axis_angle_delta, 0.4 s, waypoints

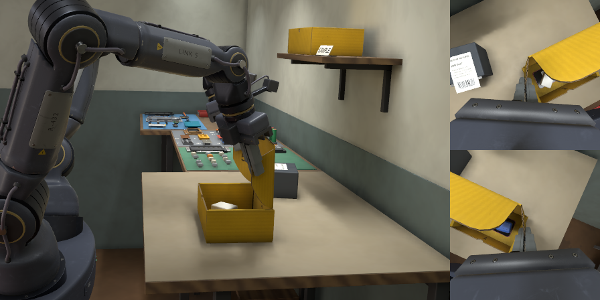R 510 -101 163, 34 18 -92, 48 -88 1, 2. L 516 146 163, 34 -20 -92, -52 -85 -1, 2. Base. Camera 287 -1143 404, 15 97 -19, 99 -14 3

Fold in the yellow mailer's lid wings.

right position: -0.5 1.3 0.0; rotation: 0.02 -0.04 -1.00 18.0; gripper: 0.0
left position: -0.6 -1.2 0.0; rotation: -0.03 -0.01 1.00 17.9; gripper: 0.2
base: 0.0 0.0 0.0
